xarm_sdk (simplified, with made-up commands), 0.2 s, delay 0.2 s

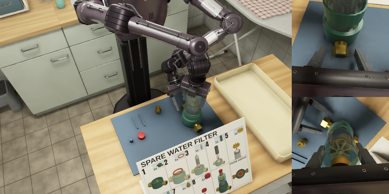R 529 69 166, 0 -1 -100, 79 62 -1, 71. L 455 69 37, 77 1 -64, 1 -100 0, 66. Base. Camera 1099 -322 1046, -60 19 -78, 38 92 -7
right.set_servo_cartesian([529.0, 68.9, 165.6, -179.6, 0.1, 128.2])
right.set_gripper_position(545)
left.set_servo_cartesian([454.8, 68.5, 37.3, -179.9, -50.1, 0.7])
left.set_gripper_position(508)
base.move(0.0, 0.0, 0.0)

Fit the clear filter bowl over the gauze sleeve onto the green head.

right.set_servo_cartesian([528.4, 68.8, 164.4, -180.0, 0.3, 84.5])
right.set_gripper_position(499)
left.set_servo_cartesian([465.3, 68.7, 28.2, -179.9, -50.2, 0.5])
left.set_gripper_position(253)
base.move(0.0, -0.1, 0.0)
